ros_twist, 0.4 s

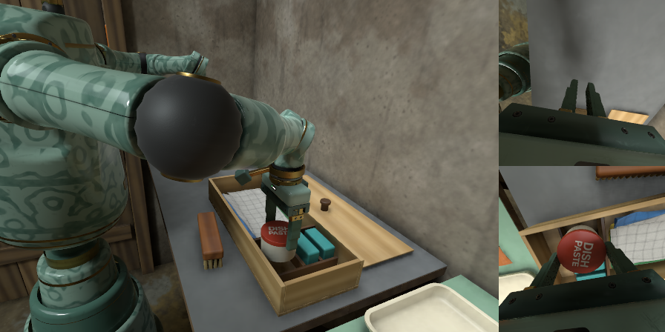R 469 -283 907, 0 0 -100, -10 100 0, 79. L 391 289 986, 1 0 -100, 100 8 1, 16. Base. Camera 242 -729 1263, 30 87 -39, 95 -31 3

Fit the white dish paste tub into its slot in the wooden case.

right_twist: {linear: {x: 0.000, y: 0.001, z: -0.033}, angular: {x: 0.00, y: 0.00, z: 0.00}}
right_gripper: {position: 0.075}
left_twist: {linear: {x: 0.000, y: 0.000, z: 0.000}, angular: {x: 0.00, y: 0.00, z: 0.00}}
left_gripper: {position: 0.016}
cmd_vel: {linear: {x: 0.000, y: 0.000}, angular: {z: 0.000}}
